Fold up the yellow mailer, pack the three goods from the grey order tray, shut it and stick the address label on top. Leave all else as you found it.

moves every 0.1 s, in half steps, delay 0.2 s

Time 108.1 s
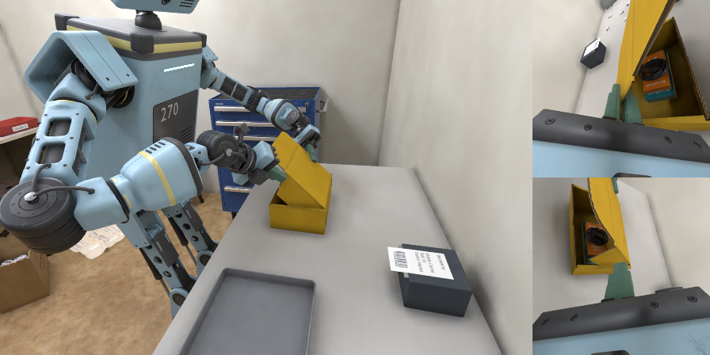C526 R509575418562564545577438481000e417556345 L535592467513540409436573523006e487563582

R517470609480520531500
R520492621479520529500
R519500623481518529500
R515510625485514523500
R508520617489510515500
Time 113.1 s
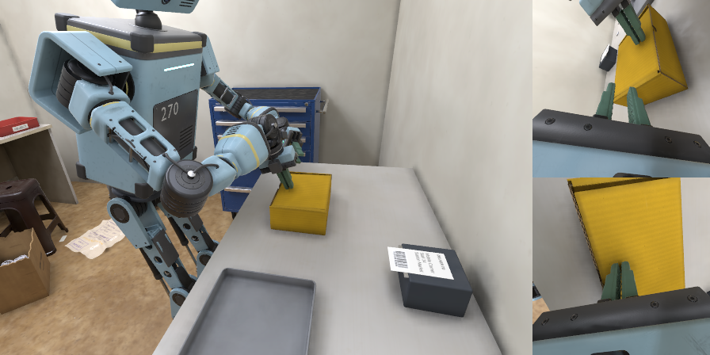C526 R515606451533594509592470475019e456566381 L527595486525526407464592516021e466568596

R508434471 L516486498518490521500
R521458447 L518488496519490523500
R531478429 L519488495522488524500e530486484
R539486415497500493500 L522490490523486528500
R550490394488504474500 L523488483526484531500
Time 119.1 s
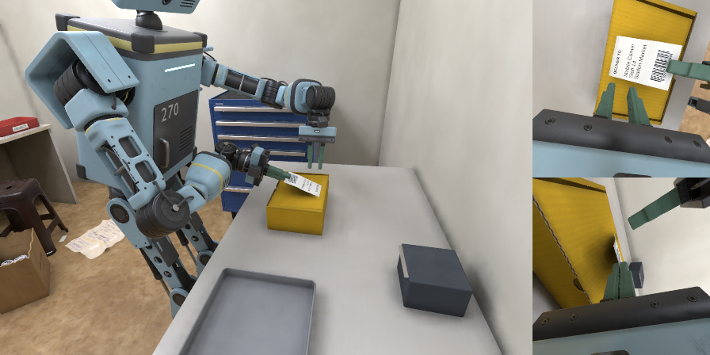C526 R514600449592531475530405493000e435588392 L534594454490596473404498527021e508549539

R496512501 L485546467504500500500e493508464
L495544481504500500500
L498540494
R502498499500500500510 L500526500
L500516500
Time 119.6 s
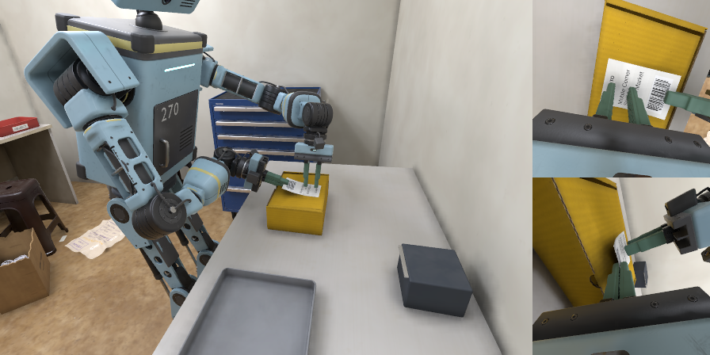C526 R513603449592531475530405493000e434589392 L530605446489597478404496527021e506552529

R500500500
hold
R496500501 L501514502499500498500
R481494505 L501514502497500486500
R459488511e489506500 L501510502495500474500
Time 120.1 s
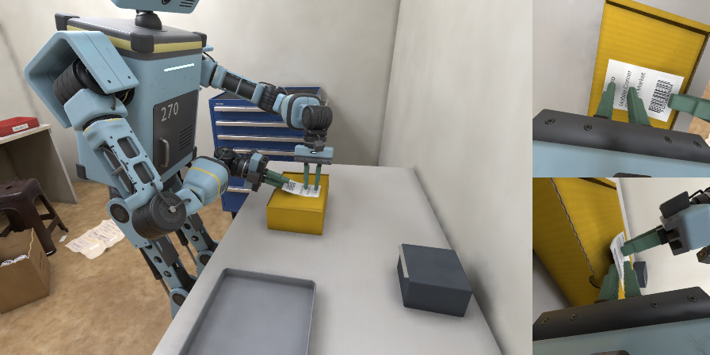C526 R513603450592531475530405493010e434589392 L531605446491597477404497527020e506552530

R442482515e484508502 L496494501495500481500
R431476515e478512504 L489480504499500496500
R433474504e475510497 L453476511503500514500
R443476489500500500540e475504486 L420486521505500526500
R448478481500500500540 L430508520506500521500
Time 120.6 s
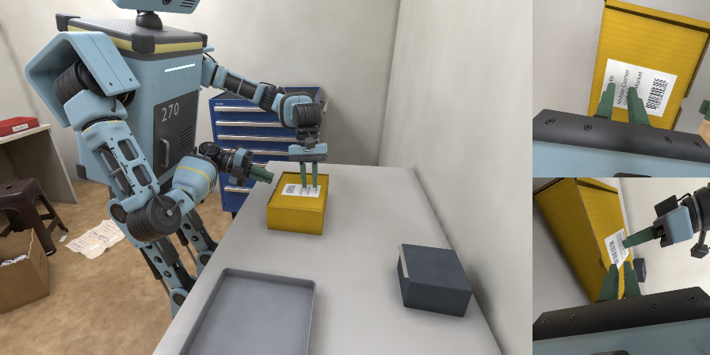C526 R500598453592531476530405492010e430591392 L529603446501597474404508526021e506553534

R448478481500500500540e461508487 L466524511
R448478481500502500527e440518495 L488530502
R451480482e430520501 L496524501499500498500
R470488488e451510501 L500516500496500484500
R492496495 L500508500493500475539
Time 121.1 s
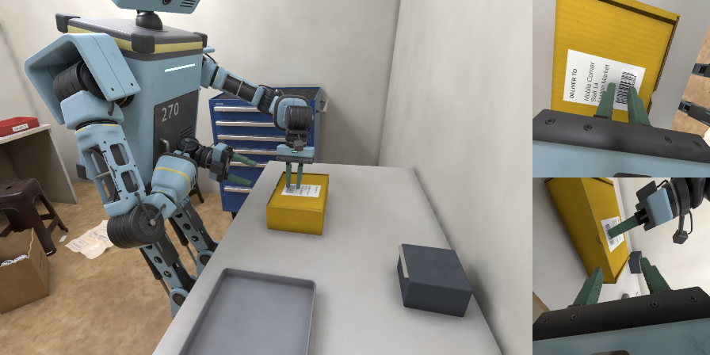C526 R484591448592532476531405492060e416594389 L517605450491597477404497526021e505556538

L500474504493500481500
L500438513493500492500
L508416527492500496500
L511424547493502498500
L515442567493502498500
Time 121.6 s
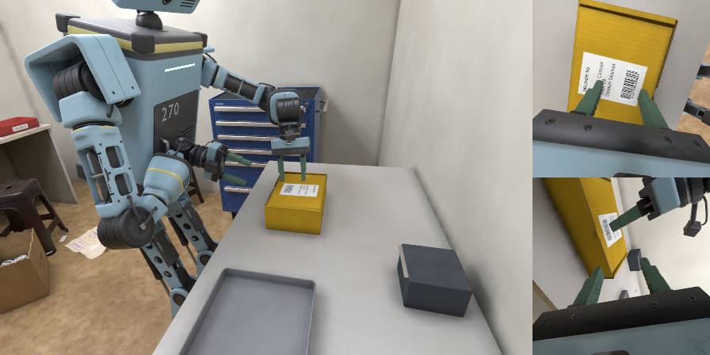C526 R483591447592531476530405492060e414595389 L517595453504595470404512526060e506553545

L519456578495502498500
L518466583495500498500
L519468585493500498500e484476587
L519470585494502500500
L519470578496502500500
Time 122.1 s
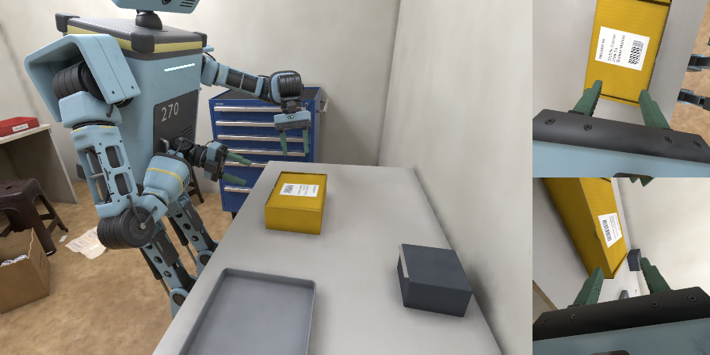C526 R483591447592531476530405492060e414595389 L522583473506593465405516526060e504547566

L510482550497500499500
hold
hold
hold
hold
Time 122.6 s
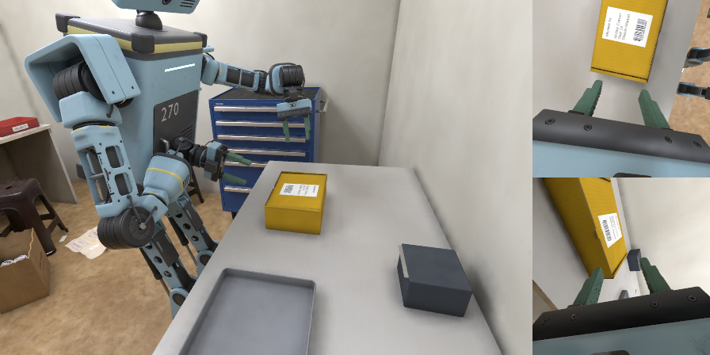C526 R483591447592531476530405492060e414595389 L524579484506592462405517526060e500544577

hold
R499500503
hold
R498500501
hold
hold
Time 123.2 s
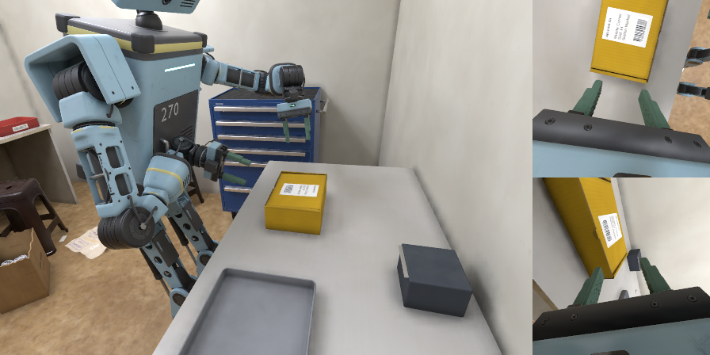C526 R483591448592531475530405492060e414595389 L524579484506592462405517526060e500544577

hold
hold
hold
hold
hold
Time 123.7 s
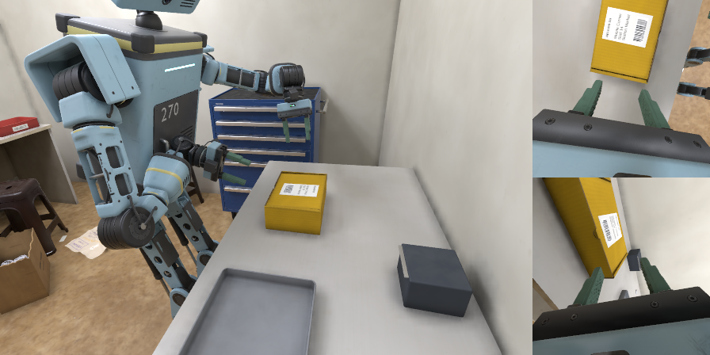C526 R483591448592531476530405492060e414595389 L524579484506592462405517526060e500544577

hold
hold
hold
hold
hold
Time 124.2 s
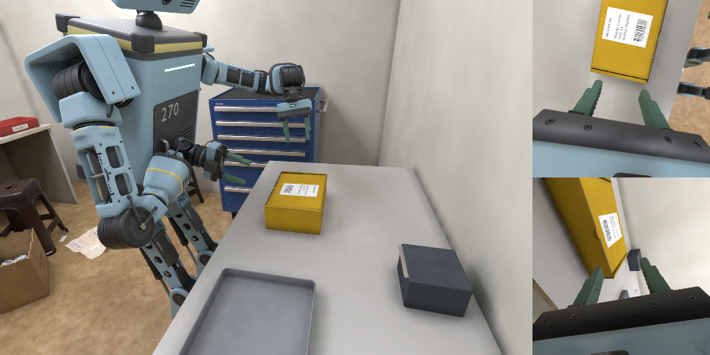C526 R483591448592531476530405492060e414595389 L524579484506592462405517526060e500544577

done
